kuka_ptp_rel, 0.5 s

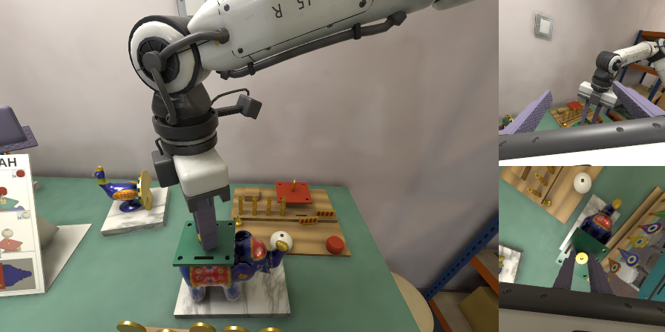R joints 138 9 -120 97 -43 71 146, 390 -10 179, 0 0 -100, -98 -20 0, 25. L joints 35 34 21 139 -84 81 26, 378 143 380, 51 -86 -7, -78 -49 38, 128. Torso joints 216. Base. Camera 155 -22 464, 80 -21 -56, -25 -97 0

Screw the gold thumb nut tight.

R: PTP_REL {A1 -1.97, A2 1.04, A3 2.61, A4 -0.45, A5 -2.35, A6 2.12, A7 -10.76}
R: GRIP(37.5)
L: PTP_REL {A1 -0.03, A2 0.00, A3 0.02, A4 0.05, A5 0.00, A6 -0.01, A7 0.01}
